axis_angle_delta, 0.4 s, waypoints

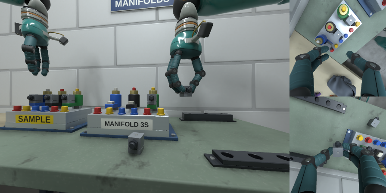R 467 -78 129, 0 0 -100, -31 95 0, 19, tips 0 -18 145, 12 18 146, -12 18 146. L 463 397 194, 1 0 -100, -77 -63 -1, 45, tips 0 31 145, 12 -31 147, -12 -31 146. Base. Head 6 0. Camera 183 9 105, 99 10 0, 10 -99 0

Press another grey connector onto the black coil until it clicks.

right position: -0.2 10.9 3.6; rotation: 0.02 0.02 -1.00 13.2; gripper: 0.4; thumb: 0.0 1.8 -0.8; index: 0.0 -1.5 -0.6; middle: 0.0 -1.5 -0.6
left position: 0.0 0.0 0.0; gripper: 4.5; thumb: 0.0 0.1 0.0; index: 0.0 0.0 0.0; middle: 0.0 0.0 0.0
base: 0.0 0.0 0.0
head: 0.0 -0.1
